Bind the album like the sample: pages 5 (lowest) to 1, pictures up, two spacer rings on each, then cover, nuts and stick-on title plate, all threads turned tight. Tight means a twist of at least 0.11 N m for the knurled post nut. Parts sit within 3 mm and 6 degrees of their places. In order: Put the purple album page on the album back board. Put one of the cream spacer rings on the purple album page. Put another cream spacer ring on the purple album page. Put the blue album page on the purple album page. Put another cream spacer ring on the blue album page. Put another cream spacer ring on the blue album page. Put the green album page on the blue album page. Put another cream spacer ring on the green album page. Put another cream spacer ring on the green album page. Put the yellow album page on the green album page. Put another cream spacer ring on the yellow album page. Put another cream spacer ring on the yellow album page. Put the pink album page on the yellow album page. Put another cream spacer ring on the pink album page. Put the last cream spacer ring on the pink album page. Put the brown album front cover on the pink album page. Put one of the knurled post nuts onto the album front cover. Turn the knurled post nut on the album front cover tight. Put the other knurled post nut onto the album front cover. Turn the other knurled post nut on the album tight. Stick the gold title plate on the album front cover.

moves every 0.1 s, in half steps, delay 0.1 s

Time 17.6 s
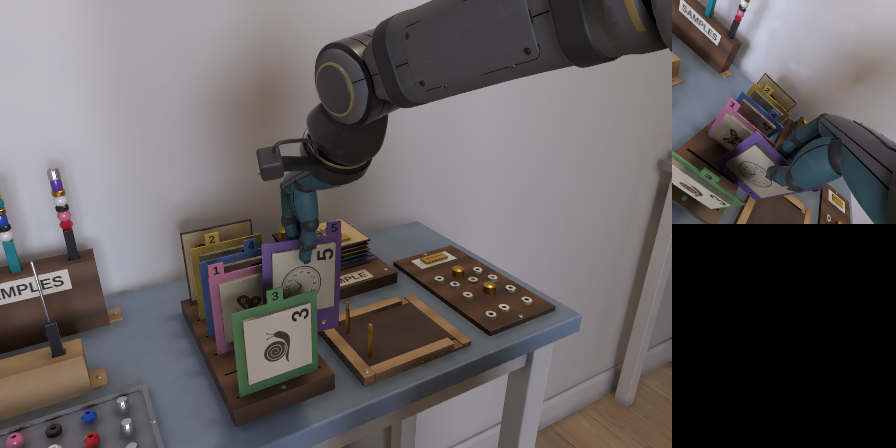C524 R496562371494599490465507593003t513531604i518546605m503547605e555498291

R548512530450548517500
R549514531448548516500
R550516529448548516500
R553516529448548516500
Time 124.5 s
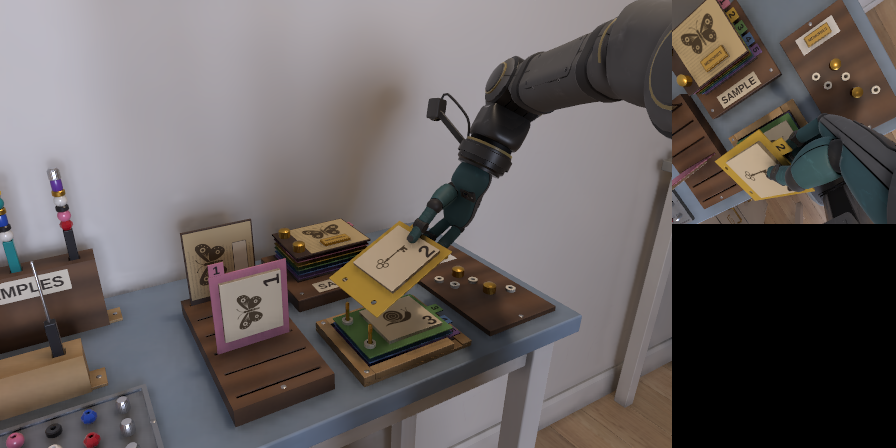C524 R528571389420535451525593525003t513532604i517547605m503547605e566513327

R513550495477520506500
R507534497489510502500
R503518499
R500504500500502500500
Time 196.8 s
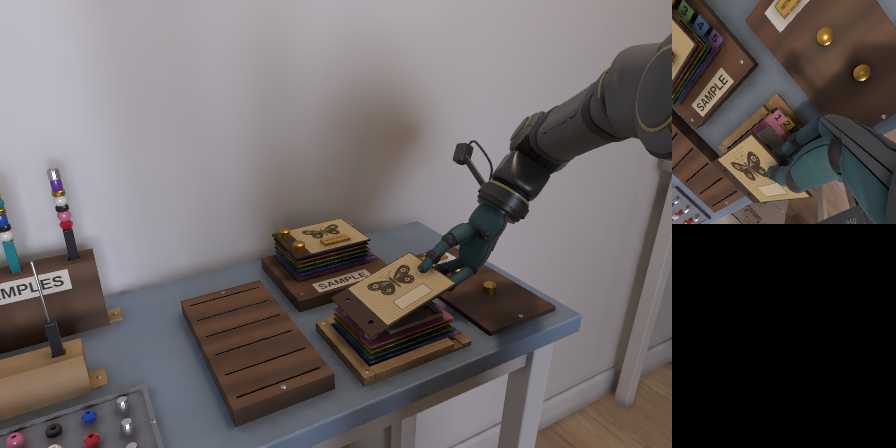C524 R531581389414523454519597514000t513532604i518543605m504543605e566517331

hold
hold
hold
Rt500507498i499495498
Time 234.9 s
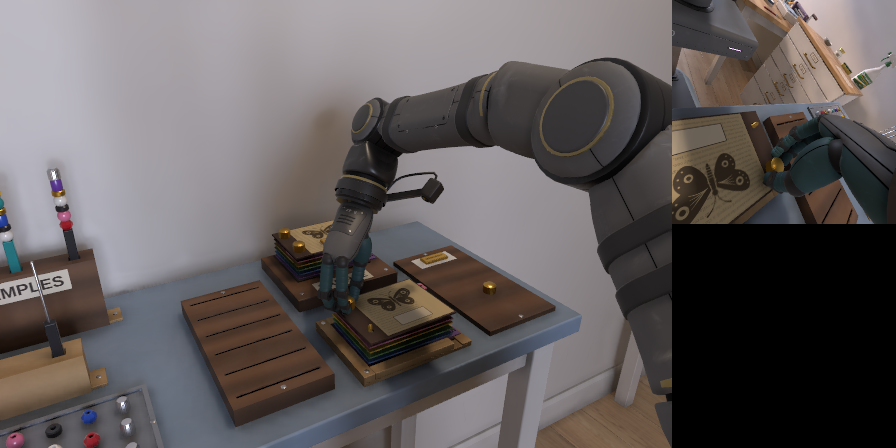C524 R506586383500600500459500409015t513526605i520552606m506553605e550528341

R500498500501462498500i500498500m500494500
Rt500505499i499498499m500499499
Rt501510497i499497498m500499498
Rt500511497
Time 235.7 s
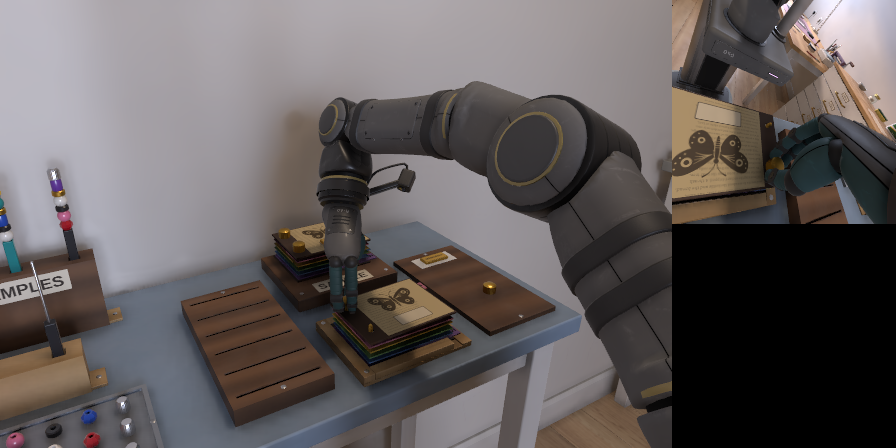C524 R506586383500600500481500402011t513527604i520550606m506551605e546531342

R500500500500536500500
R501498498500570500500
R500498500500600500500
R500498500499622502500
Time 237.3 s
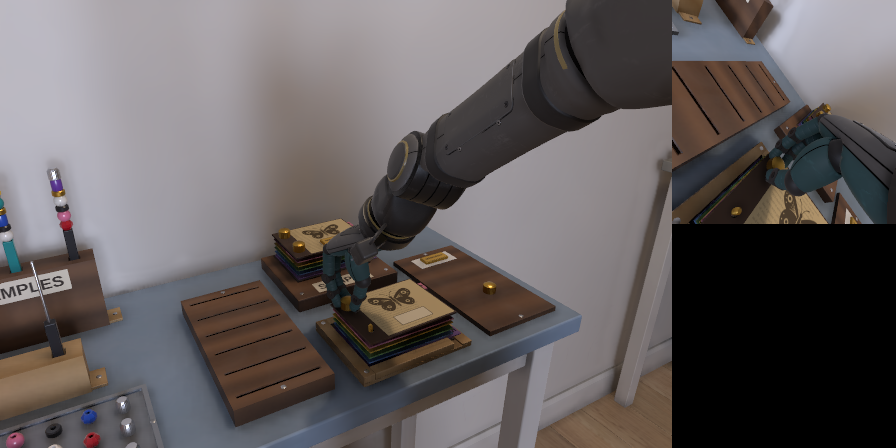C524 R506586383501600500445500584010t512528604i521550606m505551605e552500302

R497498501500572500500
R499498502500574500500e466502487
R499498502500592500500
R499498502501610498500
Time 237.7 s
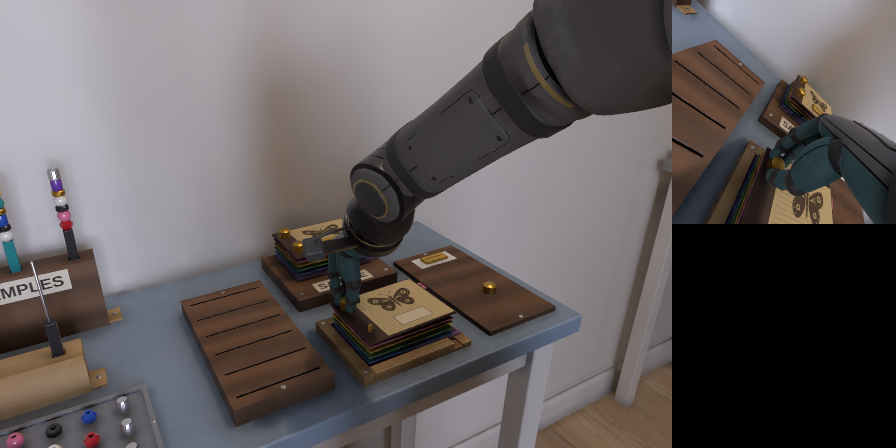C524 R506586383499600499484501599010t512528604i521550605m505551605e547500299

R501498503502628497500i498493498
R501498503502634497500
R501498503502634497500
R502498501501634498500
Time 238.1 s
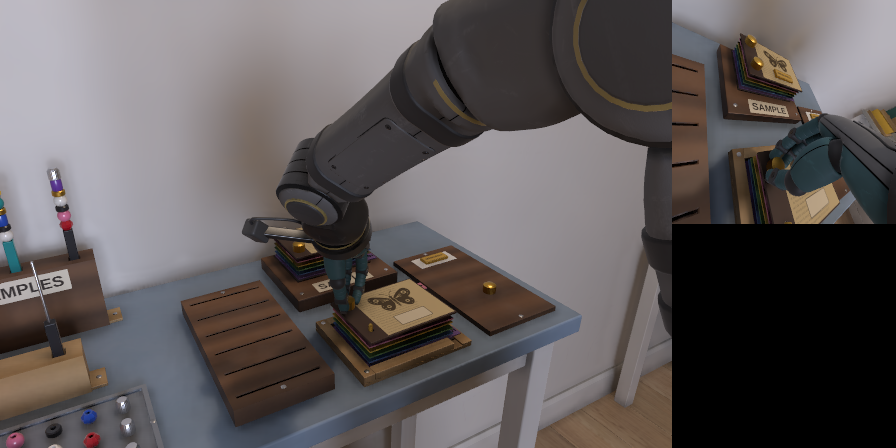C524 R506586383499600500554501584010t512528604i520549606m505551605e535504302

R500498500501634498500
R500500500500634500500
R500500500498634499500
R500500500498630499500t502508498i499495498m500496499
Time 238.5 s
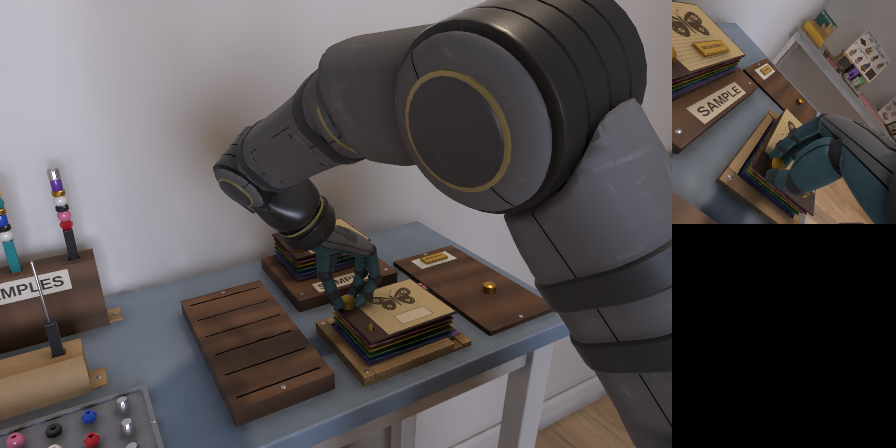C524 R506586383500600501597500522010t512528604i520549606m505550605e521515311

R501500498498612499500t501503499i500498499m500499499
R501500498500588500500t500499500i500501500m500501500
R501498498500556500500t500499500i500501500m500501500
Rt500498500i499502500m500502500
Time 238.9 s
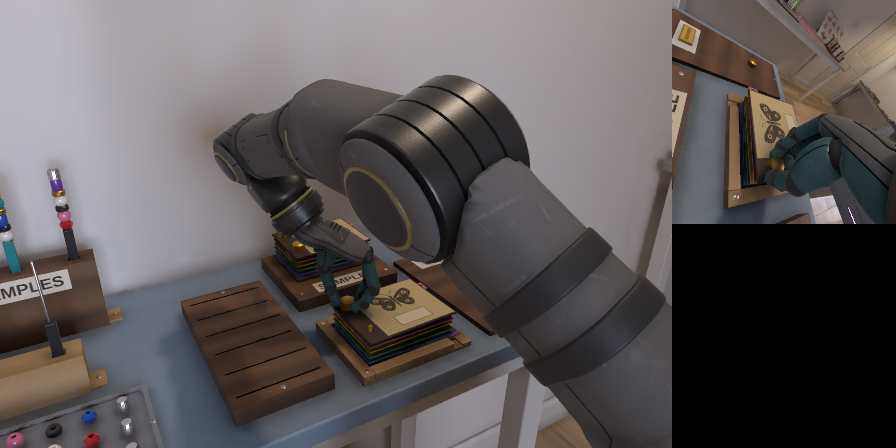C524 R506586383500600500594500467013t512526604i521551606m505552605e517525321

R500498500t500498500i500502500m500503500
Rt500495500i500506500m500505500
Rt501495500i500507499m500505500
Rt501497500i499505500
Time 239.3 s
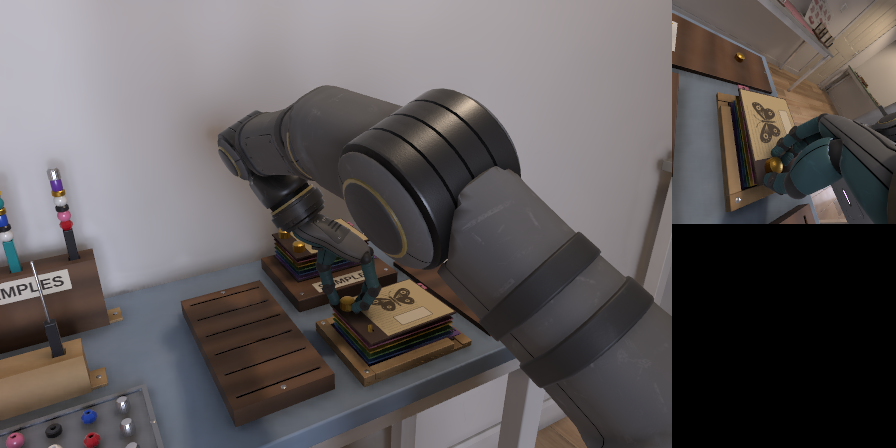C524 R506586383500600500593500463022t512522604i521556605m505556605e517526322

hold
hold
R503500502
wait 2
R502500501
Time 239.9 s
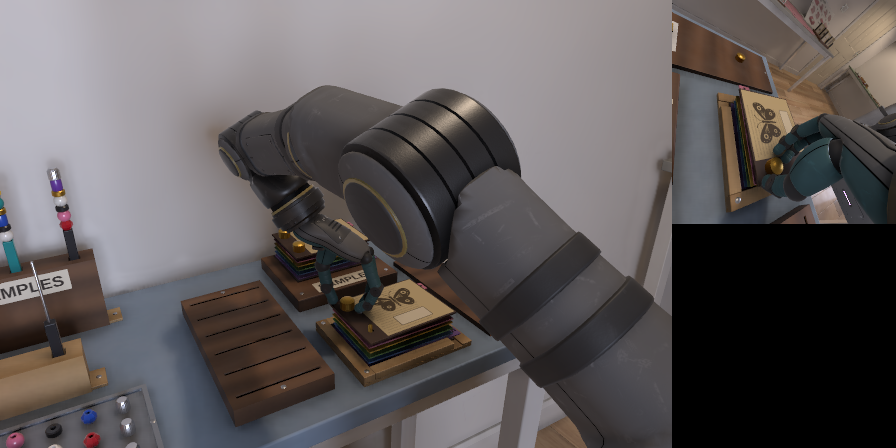C524 R506586383500600500593500463025t513521604i520559606m505558605e517526322

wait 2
R500498500500484500500
R500498500500464500500
R500496500500430500500
R502498501500400500500
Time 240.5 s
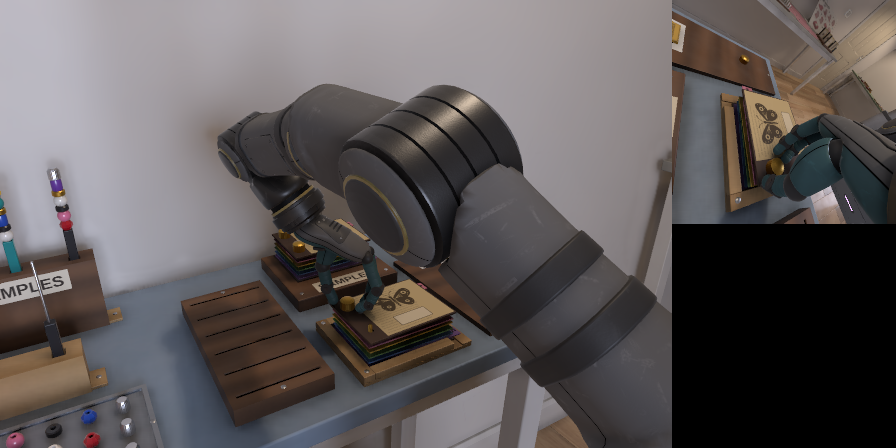C524 R506586383500600500596500474025t513521604i520559606m505558605e517523319

R502498501500378500500
R502498501500368500500
R500498500500364500500
R500498500500364500500
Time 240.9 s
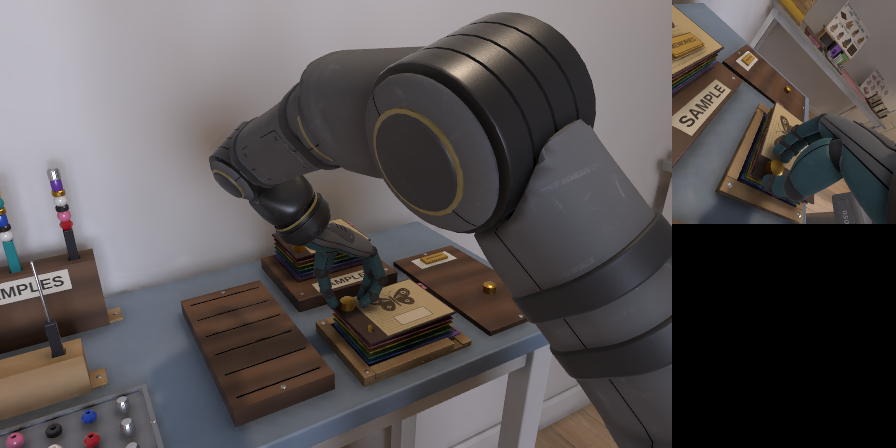C524 R506585384500600500592500540025t513521604i520559606m505558605e525511307

R500500500500366500500
R501500498500366500500
R500502500500366500500
R499502497499368502500
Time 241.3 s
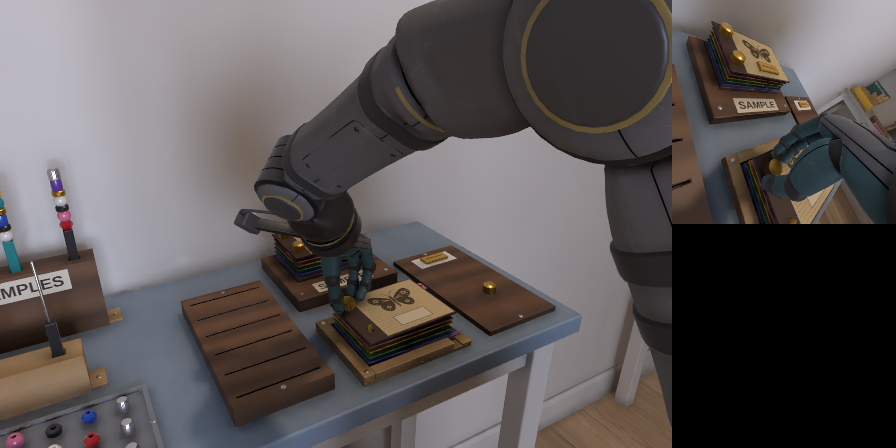C524 R506585384500600500538500593025t513521604i520559606m505558605e540502300

R500500500499386502500
R502498501502406501500
R502496504502420501500e535496509
R501498503502426501500
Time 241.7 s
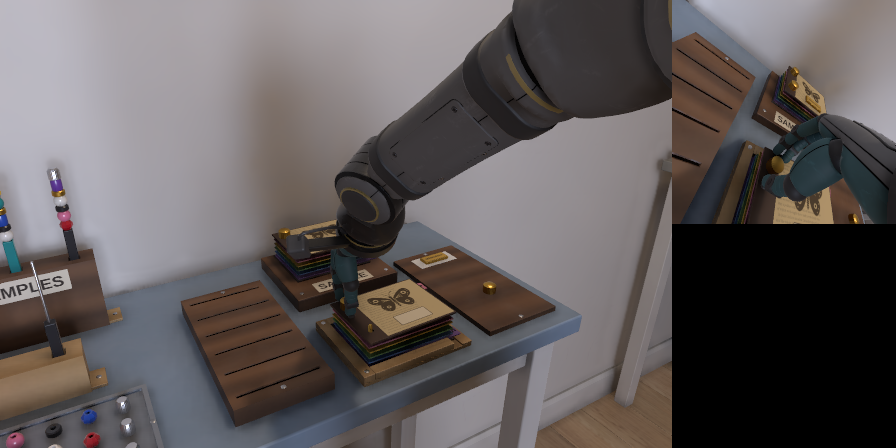C524 R506586383500600499475501597025t513521604i520559606m505558605e549500299

R502498504500426500500
R501498503500424500500e528506531
R498498503500420500500
R498498503499406502500
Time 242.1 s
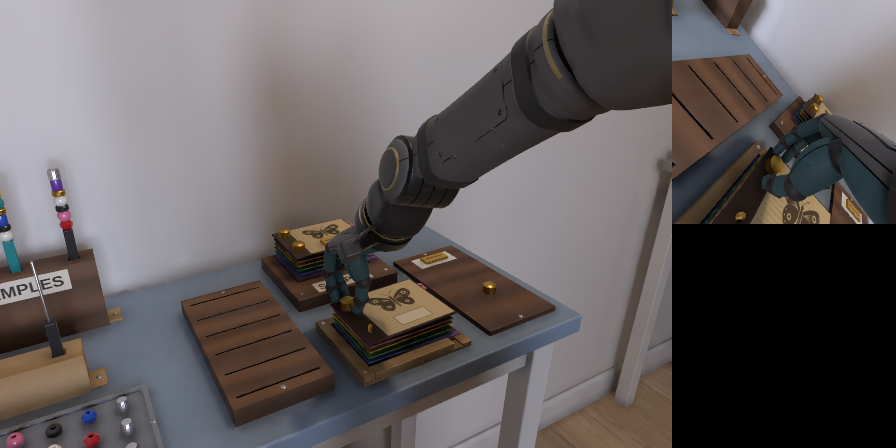C524 R506586383501600500437501578025t513521604i520559606m505558605e553500303

R498498503501388503500
R499498502501374503500
R501500503501366503500
R502500501499364502500
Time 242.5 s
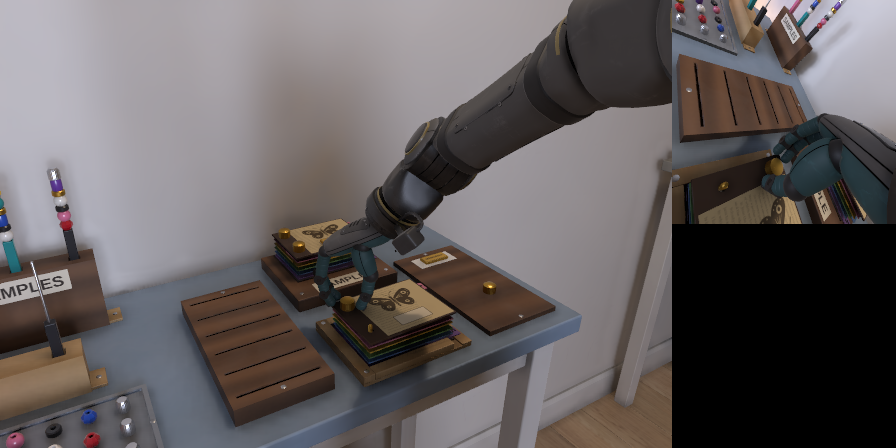C524 R506585383500600500404500527025t513521604i520559606m505558605e557505316

R503500502500364500500
R503500499500366500500
R503500499500366500500t500502500i500497499m500499500
R502502501498368499500t500505500i500494500m500496500
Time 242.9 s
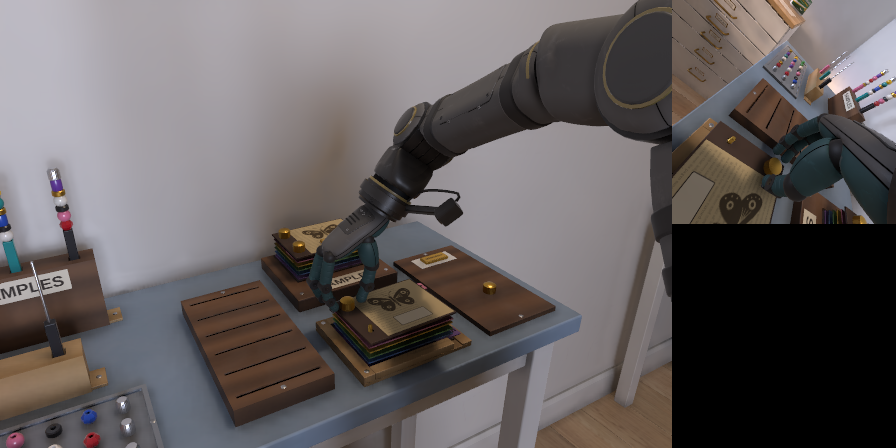C524 R506585383500600501413500451025t513521604i520559606m505558605e556516332

R502500501498368499500t500505500
R500502500498388499500t500505500i500495500m500495500
R500502500500416500500t500504500i500494500m500495500
R500502500500452500500t500504500m500495500
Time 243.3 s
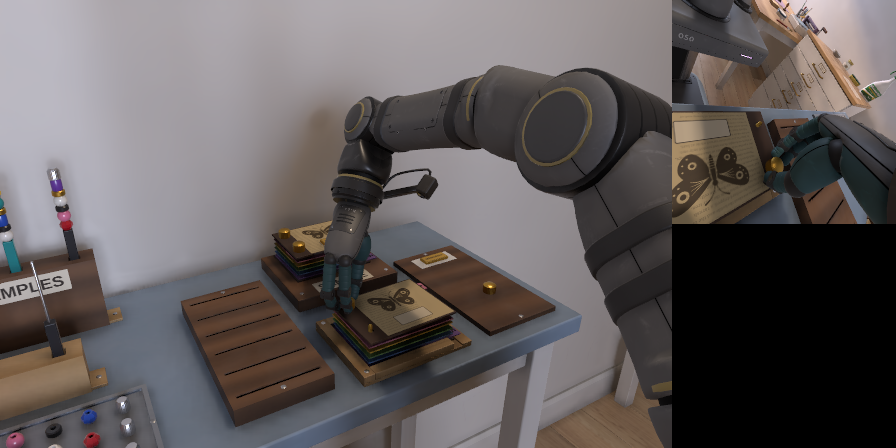C524 R506586384500600500466500406014t513526605i520553606m505553605e547529341

Rt500499500i500499499m500495500
R500500500501492498500t500503499i500497499m500499500
Rt500508497i499495498m500498498
Rt500509497
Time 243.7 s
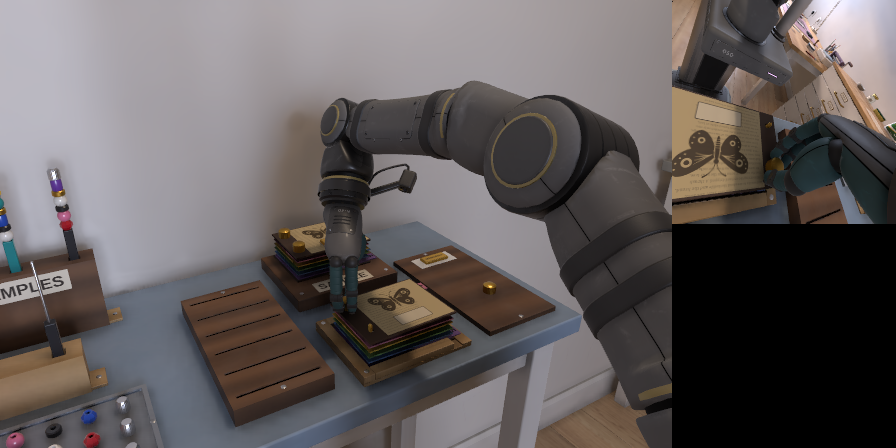C524 R506586383500600500481500402012t513526605i520551606m505550606e546531342

Rt500509498m500498499
R500500500500506500500
R500500500500520500500
R502500501500546500500m500497499
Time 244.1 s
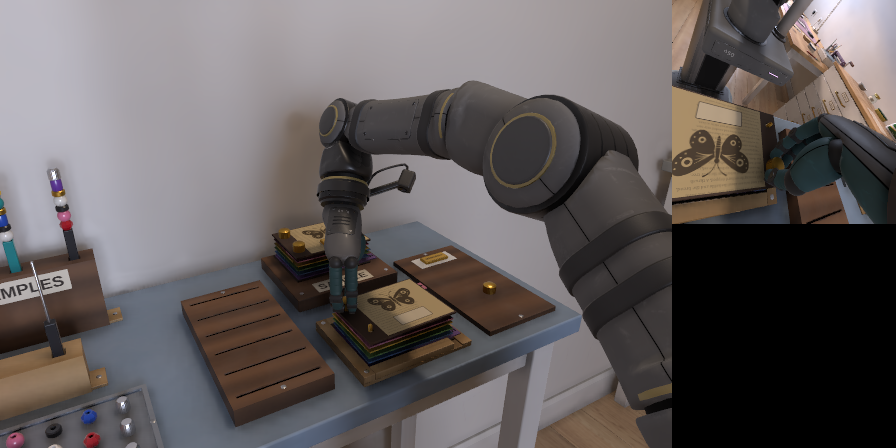C524 R506586384500600500476500403010t513527605i520550605m505551605e546530342

R500500500500580500500
R500500500500608500500
R500500500499626502500
R500500500499632502500
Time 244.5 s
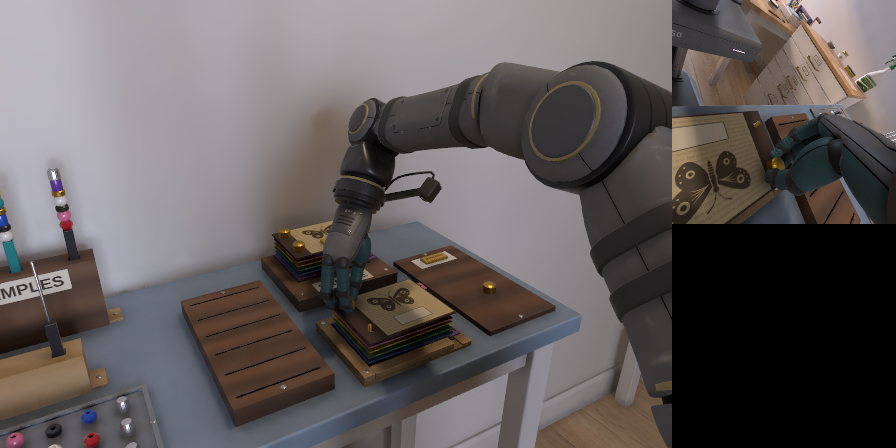C524 R506586384501600500432501427010t512527605i520550605m505551605e554521336

R500498500499634502500
R500500500500632500500
R500500500500632500500t502509497i499495499
R500500500500632500500t502511497m500496499
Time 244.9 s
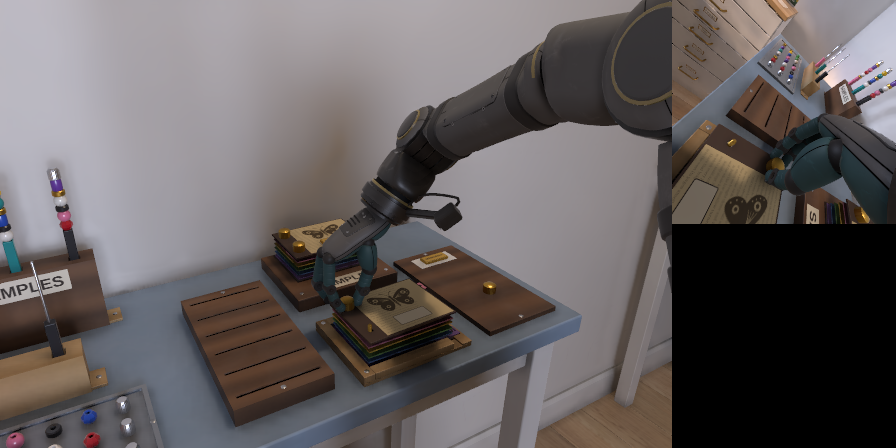C524 R506586383500600500400500494010t512527605i520550605m505551605e558508321

R502500501500634500500t502512496m500496498
R502500501501626498500i499495498
R502500501501610498500i499494498
R502500501503594499500m500495498
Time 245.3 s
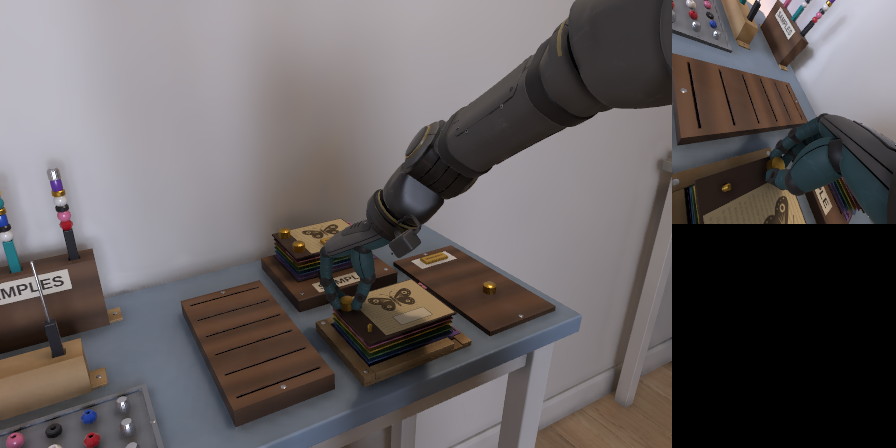C524 R506586383501600499421501562010t512528604i520550606m505551605e554501306

R502500501502582501500
R499500502502578501500t503509497i499495498e472494467
R499500502500574500500t503508497
R499500502500574500500t502507498m499496499e465500481
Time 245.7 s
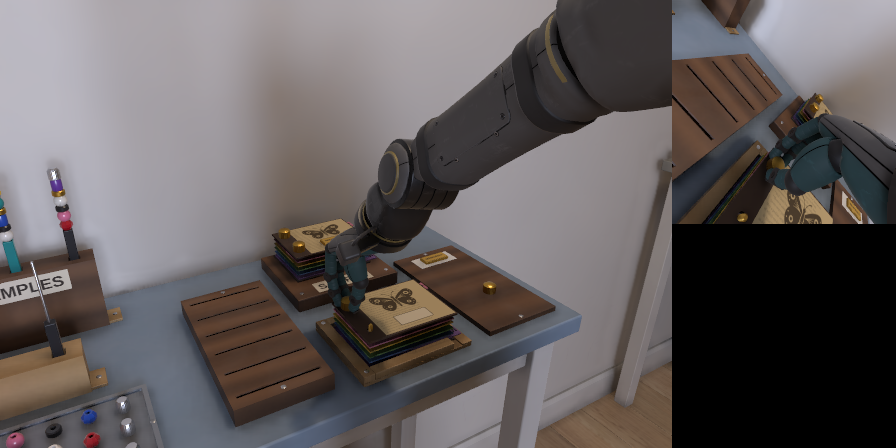C524 R506586383500600500456500590010t513528604i521550605m506551605e550500300

R499500502500578500500t502509497m499495498
R499500502500592500500t503510497i498494498
R501498503501608498500t503511497m500495498
R502498504501622498500e423522511
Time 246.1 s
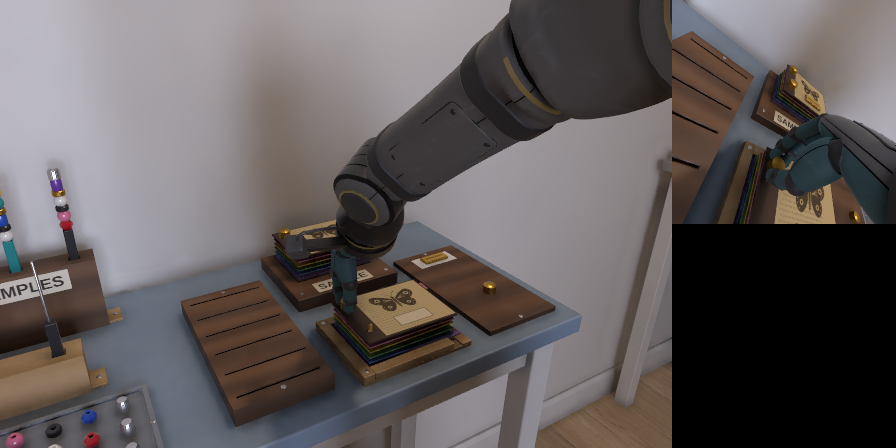C524 R506586383499600499503501600010t513528604i520550605m505551605e544501299

R502498504502630497500
R501498503503634499500
R500500500501634498500
R500500500500634500500
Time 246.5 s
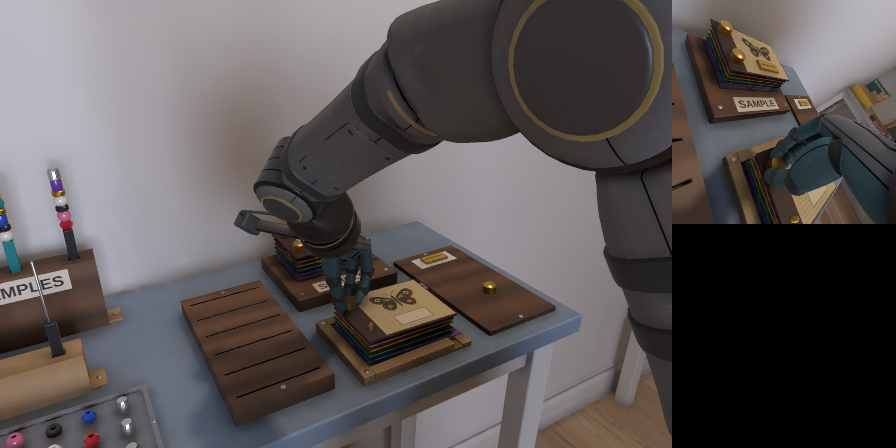C524 R506586384500600500571500571010t514528604i520550605m505550605e529507303

R500500500500634500500
R500500500500634500500
R500502500500630500500t501508498i499496499m500497499
R501500498498610499500t500503500i500498500m500499500
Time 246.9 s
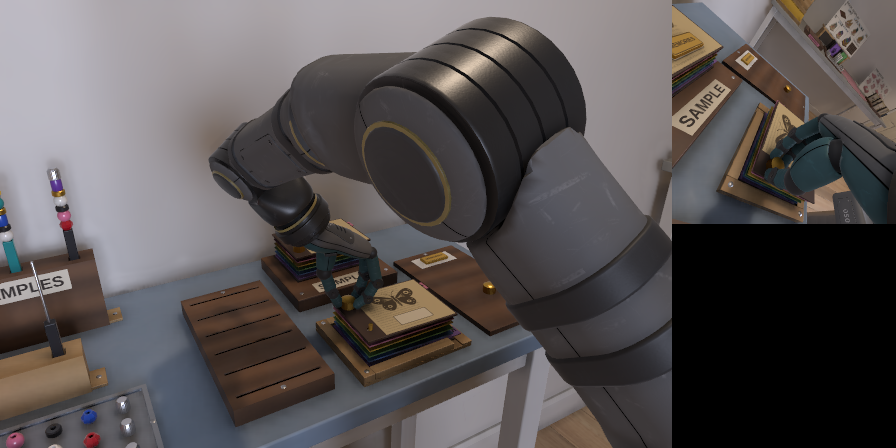C524 R506586384500600501600500502010t513528604i520550605m505550605e517520314

R503500499498586499500t500499500i500501500m500501500
R503498499498552499500t500499500
R502500501499526502500t501498499i500502499m500502499
Rt501498500i500503500m500502500
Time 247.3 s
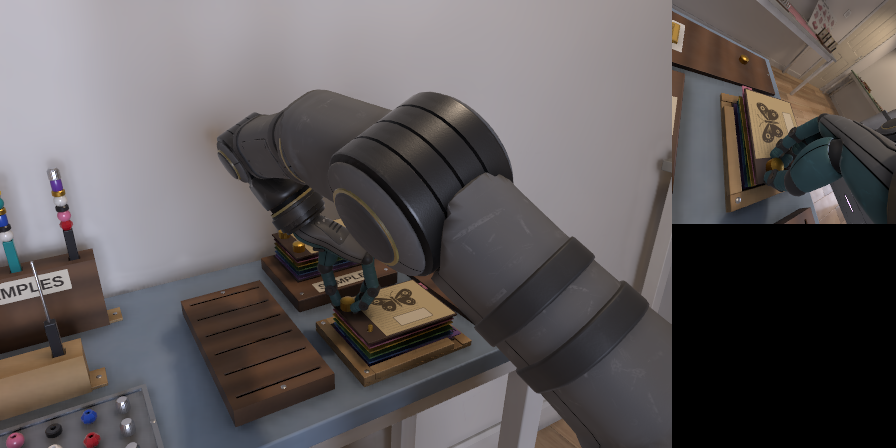C524 R506586383501600500593499464014t513525605i520552605m505552605e516527322

Rt501495500i500507500m500506500
R502500501500500500500t500496500
hold
hold
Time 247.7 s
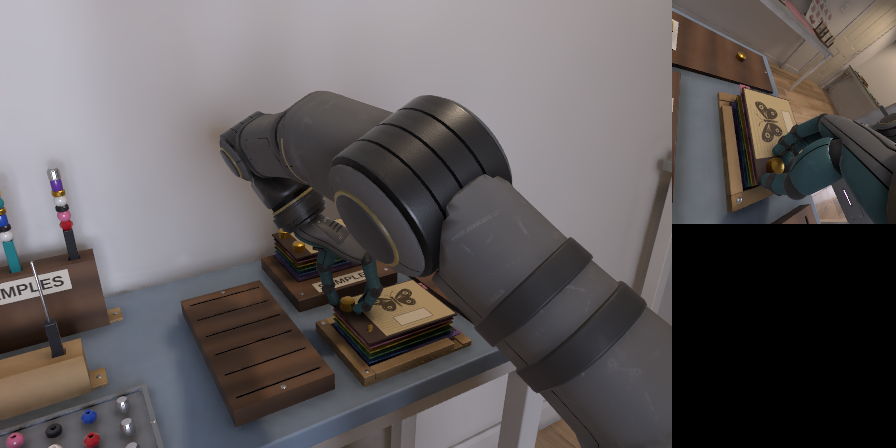C524 R506586384500600500593500463024t513521605i520558605m505557605e516527322

R500498500500484500500t499499500
R500496500500464500500
R501496498500428500500
R503496499500398500500
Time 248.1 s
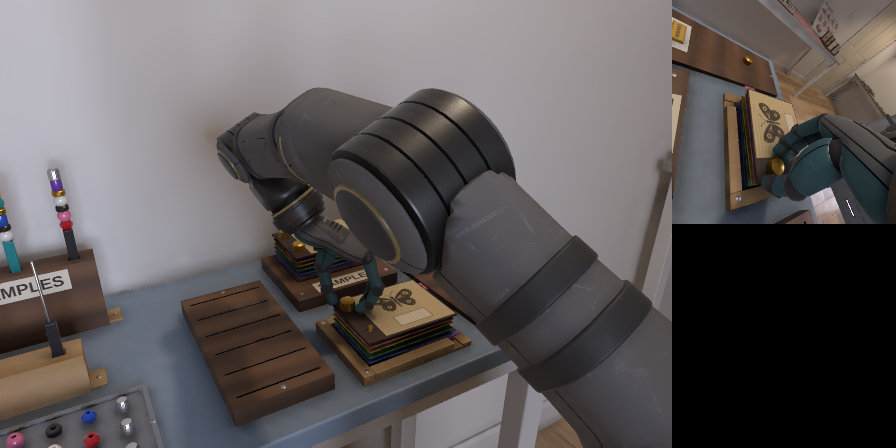C524 R506586384500600500598500479025t513521605i520559605m505558605e516524318

R502498501500376500500
R500498500500368500500
R500498500500366500500
R500498500500366500500
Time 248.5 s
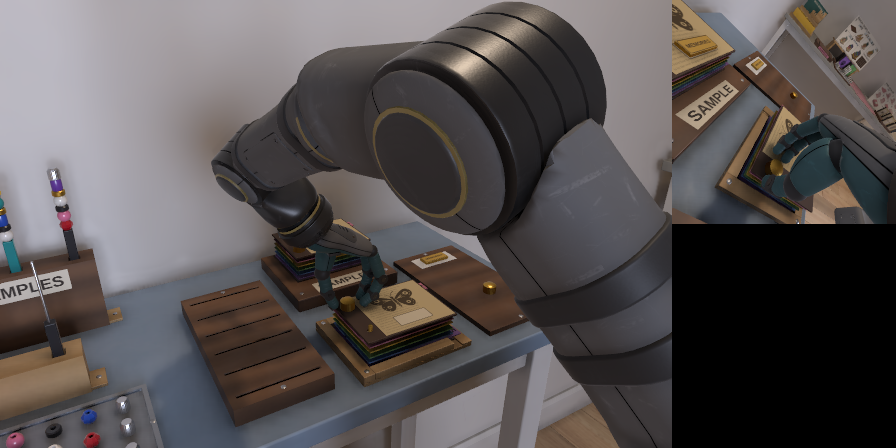C524 R506586384500600500587500549025t513520605i520559605m505558605e523511306

R500500500500366500500
R500502500500366500500
R498502499500366500500
R498500499499368502500
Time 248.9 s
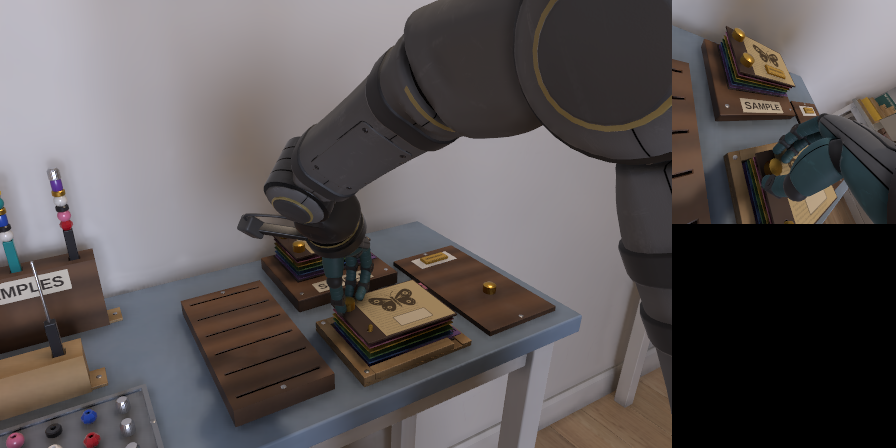C524 R506586383500600499529500596025t513520605i520559605m505558605e539502299

R500498500499386502500
R502498501501404503500
R502498504502420501500e539496510
R502498504502426501500
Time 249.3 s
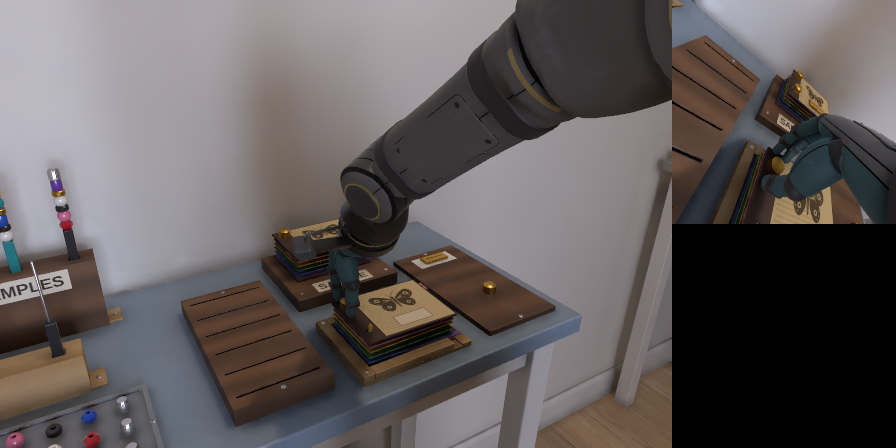C524 R506586383500600499469501595025t513520605i520559605m505558605e548500299

R502498504500426500500
R501498503500424500500e528504531
R499500502500420500500
R501498503501406503500
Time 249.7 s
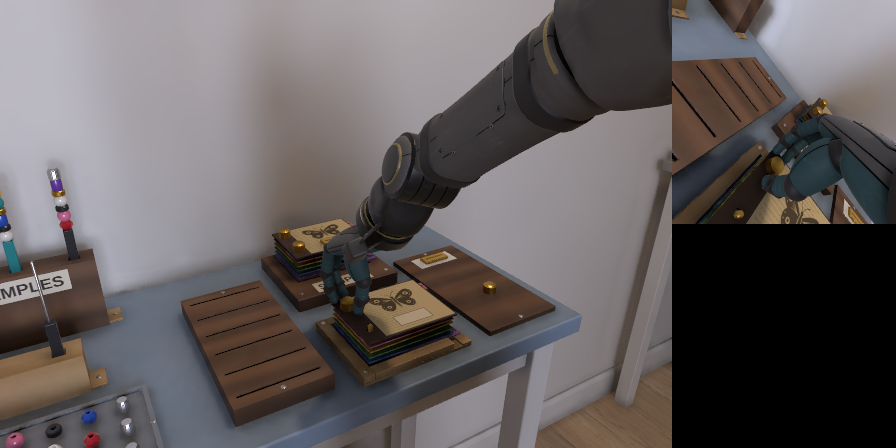C524 R506586383501600499433501574025t513520605i520559605m505558605e553500303

R499498502501388503500
R498498503501374503500e530534588
R499498502501366503500
R501498503499366502500
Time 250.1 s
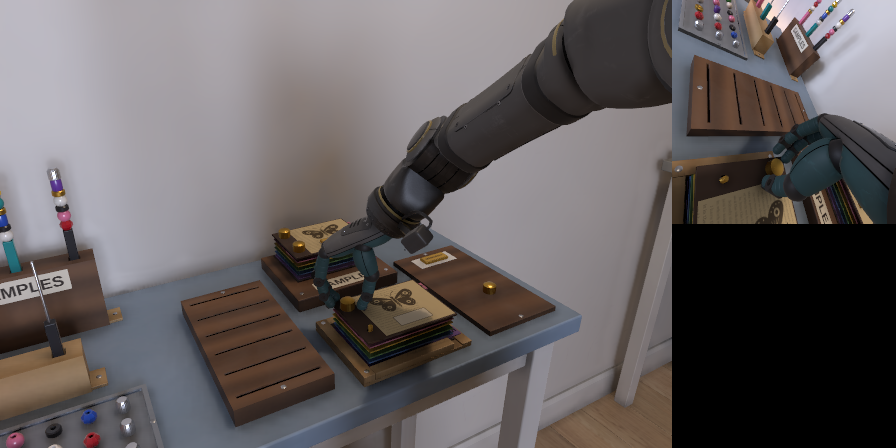C524 R506586383501600500401500517025t513520605i520559605m505558605e557505316

R503500502499366502500
R503502502500366500500
R503502499500366500500t500502500i500498500m500499500
R503500499500366500500t500505500i500495500m500496500
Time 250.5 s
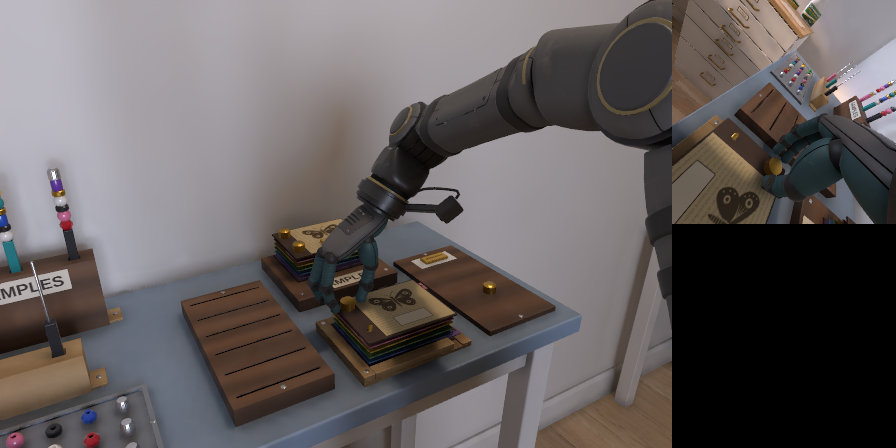C524 R506586384500600501418500443025t513521605i520558605m505558605e556517332

R500500500498368499500t500505500i500495500
R502502501498388499500t500505500i500495500m500496500
R500504500499416497500t500505500i500494500m500496500
R500502500501452498500t500504500i500494500m500496500
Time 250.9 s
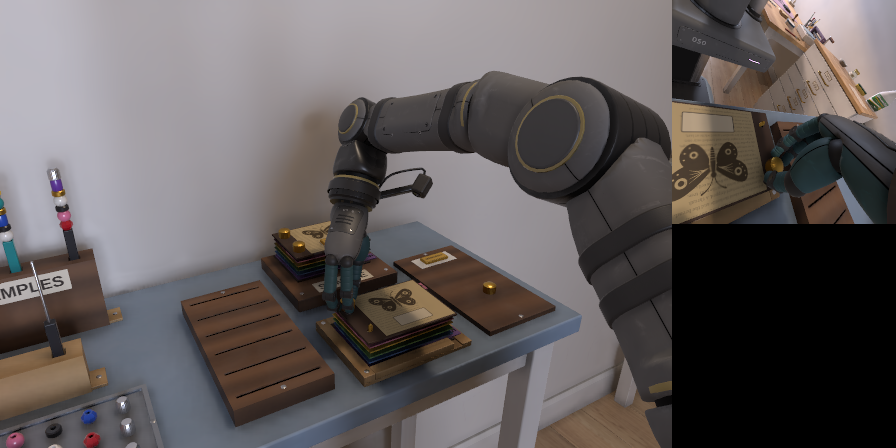C524 R506586384500600500471500404014t513526605i521552606m505553605e548529342

Rt500499500i499500500m500496500
R500500500500492500500t500505499i499497499m500499500
Rt501511496i499495498m500497498
Rt501517494i499492497m500495497
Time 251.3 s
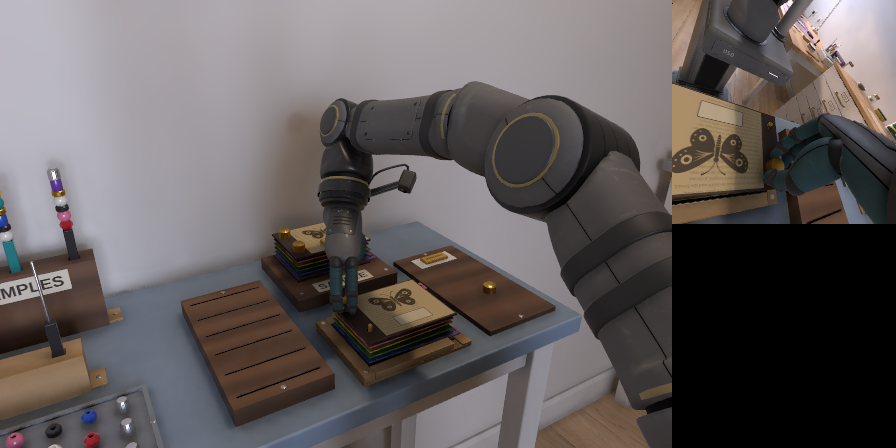C524 R506586384500600500481500402011t513527605i520550605m505551605e546531342

Rt501517494m500494497
Ri498492497
R500500500500506500500
R500500500500520500500
R500500500500546500500
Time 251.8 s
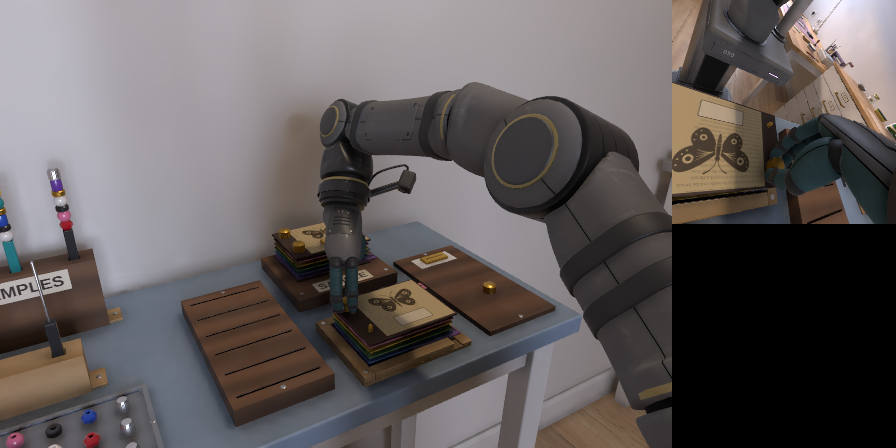C524 R506586384500600500478500402009t513528604i520550605m505551605e546531342

R500500500500580500500
R500500500500608500500
R500500500500626500500
R498500499500632500500
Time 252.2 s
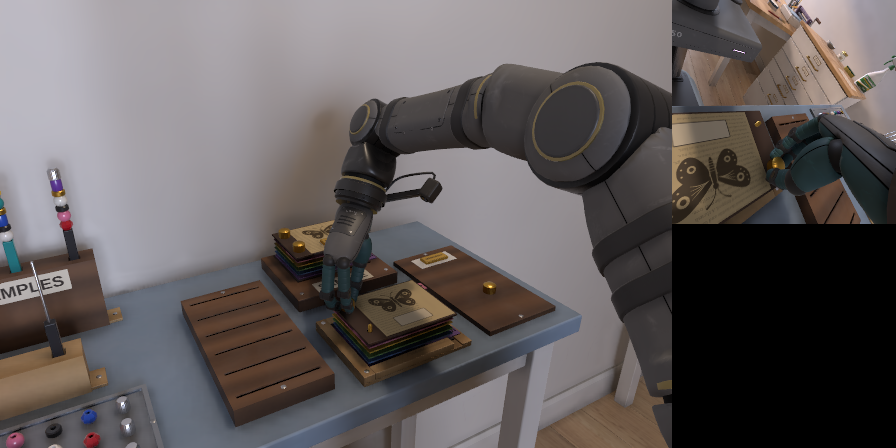C524 R506586384500600500432500427009t512529604i520549605m505551605e554521337

R500500500500634500500
R500500500500634500500
R500500500502632501500
R500500500502632501500
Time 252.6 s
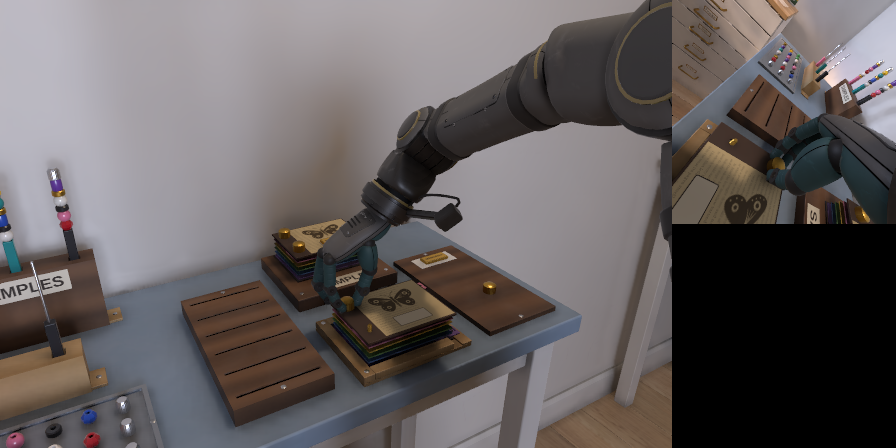C524 R506586383500600500400500494009t511529604i520549605m505551605e558508321

R500500500500632500500
R501500503500626500500
R501500503500610500500
R501500503501594498500t505515495m500492497
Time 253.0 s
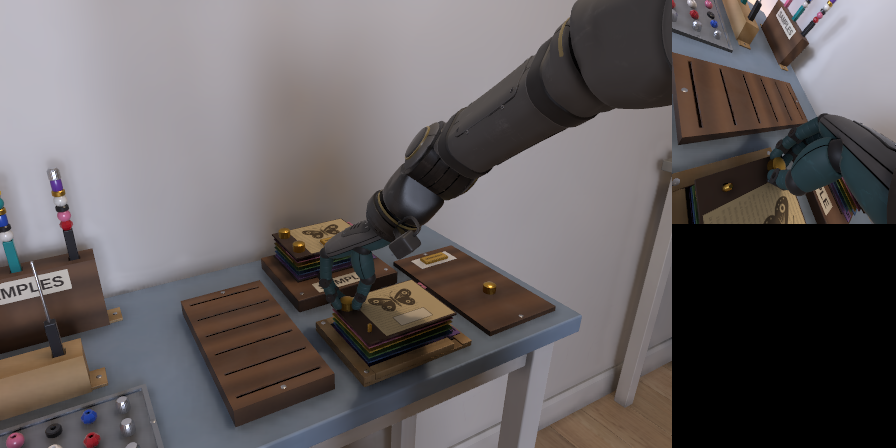C524 R506586383501600500421501562009t510529604i520549605m505552605e555501307

R502500501500584500500e471490457
R500500500502578501500
R499500502502574501500
R499500502502572501500e467500480
